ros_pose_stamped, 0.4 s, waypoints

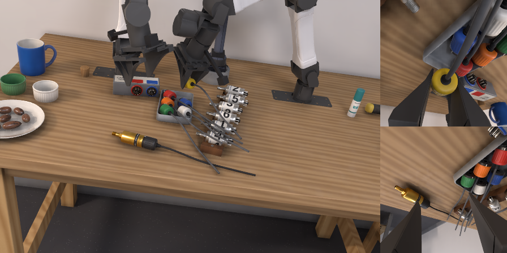R 301 -226 121, 20 31 -93, -80 60 2, 75. L 200 -88 66, -23 -31 -92, 56 -82 14, 31. Camera 1295 -109 637, -84 3 -55, -4 99 13
right_pose: {position: {x: 0.3014, y: -0.2259, z: 0.1214}, orientation: {x: -0.436, y: 0.880, z: 0.094, w: 0.163}}
right_gripper: {position: 0.0746}
left_pose: {position: {x: 0.1997, y: -0.0884, z: 0.0659}, orientation: {x: 0.940, y: 0.278, z: -0.157, w: 0.120}}
left_gripper: {position: 0.0308}

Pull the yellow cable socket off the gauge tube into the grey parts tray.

right_pose: {position: {x: 0.3110, y: -0.2591, z: 0.1311}, orientation: {x: -0.434, y: 0.881, z: 0.094, w: 0.165}}
left_pose: {position: {x: 0.1969, y: -0.0996, z: 0.0230}, orientation: {x: 0.940, y: 0.277, z: -0.159, w: 0.120}}
left_gripper: {position: 0.0458}
